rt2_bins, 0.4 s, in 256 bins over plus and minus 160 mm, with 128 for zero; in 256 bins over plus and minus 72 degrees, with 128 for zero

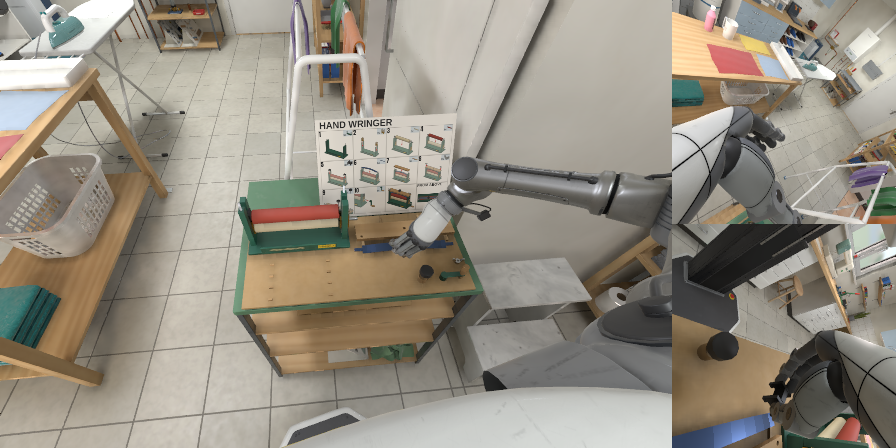R 502 -327 101, 39 30 -87, -63 78 -1, 21, tips 16 36 133, 25 73 135, 6 73 135, -11 70 131. L 590 238 644, 61 -69 -39, -58 -72 37, 104, tips 9 10 133, 25 -112 135, 6 -113 135, -11 -113 131. Base. Head -17 52. Camera 127 -22 754, 59 -18 -79, -29 -96 0

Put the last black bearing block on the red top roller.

0 161 157 159 127 128 101 241 129 136 122 128 123 126 128 126 126 128 128 128 128 128 128 128 128 128 0 128 128 128 128 128 128 128 128 128 128 128 128 128 128 128 128 128
